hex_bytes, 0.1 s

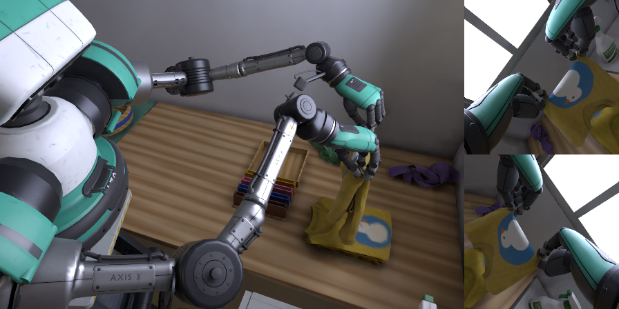R 257 535 570, 29 95 -11, 95 -27 16, 0, tips 9 38 124, 22 50 126, 6 55 129, -13 47 122, -28 49 110. L 305 531 698, 30 95 -11, -64 29 71, 0, tips 15 -51 120, 25 -59 127, 4 -41 122, -13 -47 121, -27 -49 109. Base. Camera 1680, -2 65 76, 100 3 0

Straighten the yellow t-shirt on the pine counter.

800800800800800800FFF800800800800800800800800800800800800800800800800800800800800800FFF800800800800800800800800800800800800800800800800800800
